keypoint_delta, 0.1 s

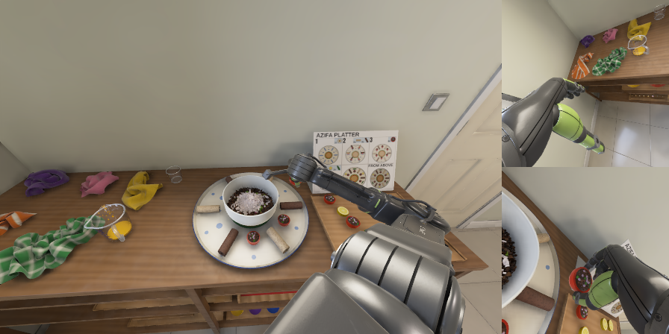R 182 443 508, 29 93 21, 0 -22 98, 27, tips 15 18 124, 16 76 125, 7 44 69, -10 41 61, -21 40 55. L -511 146 -161, 0 100 0, 64 0 -77, 96, tips 15 12 123, 21 -106 124, 4 -106 125, -13 -107 122, -28 -104 102. Base. Head -40 37. Camera 614, 0 60 80, 100 0 0

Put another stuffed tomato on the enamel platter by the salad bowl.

R451500490496496521487503493t501505499i500495499m500500500r500500500l500500500 L500500500 B500500500
